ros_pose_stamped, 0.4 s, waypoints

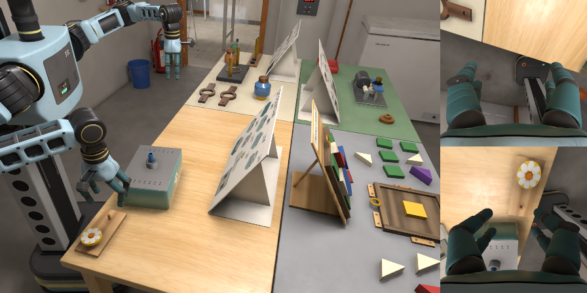R 320 -363 123, 1 2 -100, -99 14 0, 64, tips 19 -41 131, 19 40 131, -19 40 131, -19 -40 131. L 442 254 229, 0 0 -100, 0 -100 0, 112, tips 19 66 131, 19 -66 131, -19 -66 131, -19 66 131. Base. Camera 582 -921 697, 4 81 -59, 100 -3 3
right_pose: {position: {x: 0.3199, y: -0.3631, z: 0.1230}, orientation: {x: -0.656, y: 0.755, z: 0.005, w: 0.007}}
right_gripper: {position: 0.0642}
right_thumb: {thumb_x: 0.0188, thumb_y: -0.0406, thumb_z: 0.1309}
right_index: {index_x: 0.0186, index_y: 0.0398, index_z: 0.1313}
right_middle: {middle_x: -0.0186, middle_y: 0.0398, middle_z: 0.1308}
right_ring: {ring_x: -0.0186, ring_y: -0.0397, ring_z: 0.1311}
left_pose: {position: {x: 0.4417, y: 0.2540, z: 0.2287}, orientation: {x: 1.000, y: 0.000, z: -0.001, w: 0.001}}
left_gripper: {position: 0.1117}
left_thumb: {thumb_x: 0.0186, thumb_y: 0.0661, thumb_z: 0.1310}
left_index: {index_x: 0.0186, index_y: -0.0661, index_z: 0.1310}
left_middle: {middle_x: -0.0186, middle_y: -0.0661, middle_z: 0.1310}
left_ring: {ring_x: -0.0186, ring_y: 0.0661, ring_z: 0.1310}
base: {forward: 0.0000, left: 0.0000, turn_left: 0.000}

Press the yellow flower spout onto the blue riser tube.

right_pose: {position: {x: 0.2781, y: -0.4253, z: 0.0940}, orientation: {x: -0.656, y: 0.755, z: 0.003, w: 0.001}}
right_gripper: {position: 0.0650}
right_index: {index_x: 0.0186, index_y: 0.0402, index_z: 0.1313}
right_middle: {middle_x: -0.0186, middle_y: 0.0397, middle_z: 0.1309}
right_ring: {ring_x: -0.0186, ring_y: -0.0401, ring_z: 0.1311}
left_pose: {position: {x: 0.4417, y: 0.2540, z: 0.2287}, orientation: {x: 1.000, y: 0.000, z: -0.002, w: 0.000}}
base: {forward: 0.0001, left: -0.0001, turn_left: 0.000}
